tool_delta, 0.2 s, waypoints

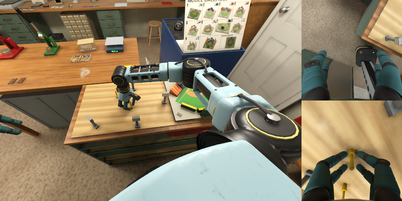R -131 546 382, 0 100 0, -48 0 -88, 22, tips 18 -18 131, 19 21 131, -19 19 131, -19 -19 131. L -479 331 112, 0 100 0, 85 0 53, 112, tips 19 66 131, 19 -66 131, -19 -66 131, -19 66 131. Base. Head -32 53. Camera 579, 0 80 61, 100 0 0

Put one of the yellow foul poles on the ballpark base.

R500500505500500500491t500506500i500495500m500494500r500506500 L500500500 B500500500 E500500
